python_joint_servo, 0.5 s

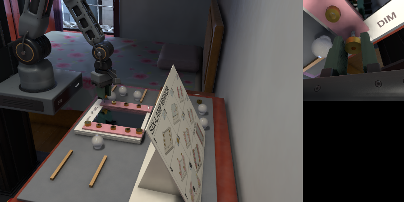R joints 0 13 137 0 31 -150, 362 1 81, -1 0 -100, -50 -87 0, 23. Torso joints 440. Base. Camera 716 -966 599, -13 87 -47, 98 18 6
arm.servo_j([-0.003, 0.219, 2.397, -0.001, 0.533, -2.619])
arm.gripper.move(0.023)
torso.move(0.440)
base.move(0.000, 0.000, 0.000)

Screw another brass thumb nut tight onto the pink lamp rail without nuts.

arm.servo_j([-0.004, 0.282, 2.403, -0.001, 0.463, -2.617])
arm.gripper.move(0.014)
